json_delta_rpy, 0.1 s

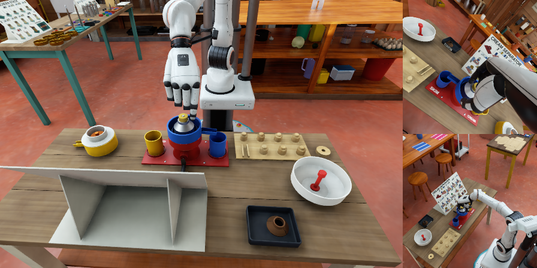R 556 -110 920, -1 0 -100, 99 12 -1, 33, tips 21 30 177, 21 107 178, 9 62 105, -14 57 94, -31 55 85. Camera 1170 -39 1328, -76 -5 -65, -5 100 -2

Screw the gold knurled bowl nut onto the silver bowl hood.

{"arm": {"position": {"x": 3.8, "y": -1.8, "z": 0.5}, "rotation": {"roll": 0.2, "pitch": 0.0, "yaw": 3.7}, "grip": 0.22, "thumb": {"thumb_x": 0.1, "thumb_y": 1.2, "thumb_z": 0.0}}}
